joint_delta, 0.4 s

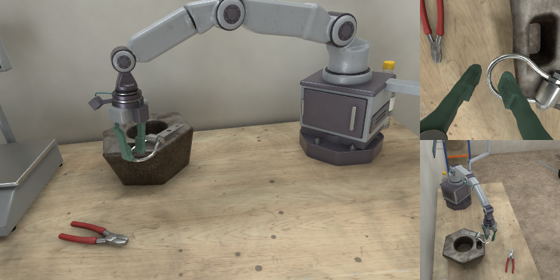R joints 27 70 40 0 63 49, 532 -276 152, 9 -5 -99, -97 -25 -8, 25. Camera 844 329 509, -60 -64 -47, -69 72 -10

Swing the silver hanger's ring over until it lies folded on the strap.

R500555461500484500497
